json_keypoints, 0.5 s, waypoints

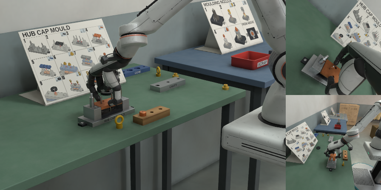R 598 284 55, 1 -5 -100, 100 -5 2, 28, tips 23 33 158, 23 101 160, 9 64 89, -15 61 80, -31 59 72. Base. Camera -550 1365 608, 63 -71 -32, -75 -67 -1
{"arm": {"points": [596.1, 290.1, 174.3, 573.9, 285.0, 54.1, 621.7, 282.6, 54.9], "thumb": [23.3, 33.4, 158.4], "index": [22.7, 101.0, 160.3], "middle": [8.9, 64.1, 88.9], "ring": [-14.7, 61.4, 79.8], "little": [-31.2, 59.3, 72.2]}, "base": [0.0, 0.0, 0.000]}

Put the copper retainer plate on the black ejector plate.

{"arm": {"points": [595.9, 289.9, 164.0, 581.5, 284.3, 43.9, 613.8, 282.7, 44.5], "thumb": [23.5, 50.2, 151.8], "index": [25.1, 84.8, 154.2], "middle": [8.9, 64.1, 88.8], "ring": [-15.0, 61.8, 79.5], "little": [-30.5, 59.3, 72.1]}, "base": [-0.1, 0.0, 0.000]}
